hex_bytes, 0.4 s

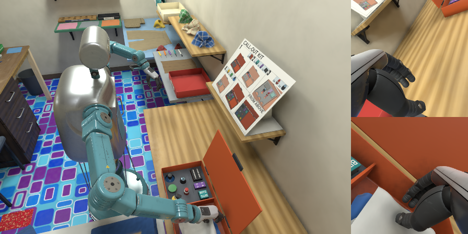R 156 966 415, 24 97 4, 96 -25 16, 22, tips 15 28 125, 21 65 126, 4 65 125. L -143 825 1219, 5 99 -12, -89 10 45, 39, tips 15 -20 124, 21 -74 125, 4 -74 126. Base. Camera 1012, 0 66 75, 100 0 0

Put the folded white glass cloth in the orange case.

77587D65178E82575FBB67FF7EF800800810800800822802800800800800800800979800800800800800800800800800800800800
